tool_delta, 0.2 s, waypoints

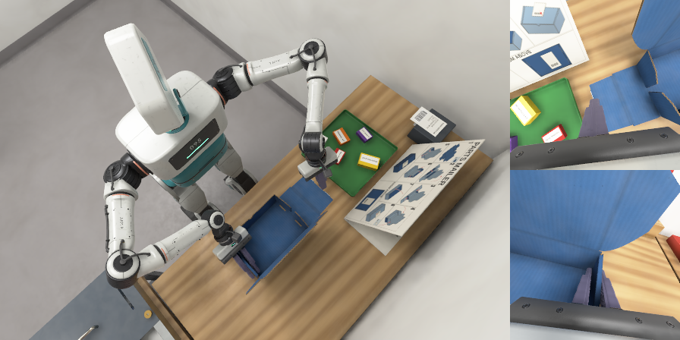R -102 1181 59, 46 65 -60, -70 -15 -70, 17. L 158 1145 365, 21 95 -23, -85 6 -52, 0. Base. Camera 1212, -8 93 35, 100 8 0

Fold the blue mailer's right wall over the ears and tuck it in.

R496500506498504500498 L489482524501503477501 B500500500
